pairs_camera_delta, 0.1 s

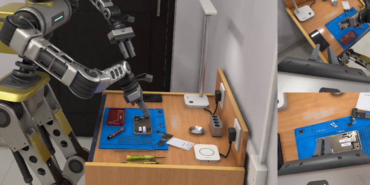R 31 81 1855, 48 81 35, 1 39 -92, 6. L -41 -167 2053, 38 92 -12, -75 23 -62, 28. Base. Camera 825, 3 -92 -38

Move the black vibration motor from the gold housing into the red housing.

R: position x=-3 y=-3 z=+2 grip=+1 | L: position x=+0 y=+0 z=+0
